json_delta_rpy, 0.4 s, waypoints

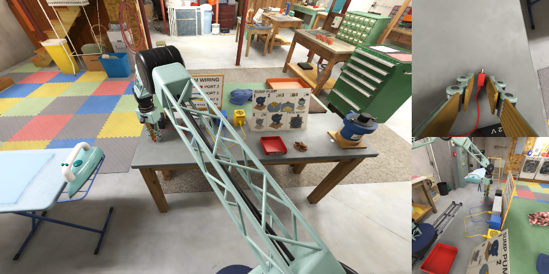R 903 509 26, 0 0 -100, 42 91 0, 30. Camera 62 205 824, 72 -4 -69, -6 -100 0

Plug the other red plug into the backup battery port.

{"arm": {"position": {"x": 0.0, "y": 0.0, "z": 0.5}, "rotation": {"roll": 0.0, "pitch": 0.0, "yaw": 0.3}, "grip": 0.00}}
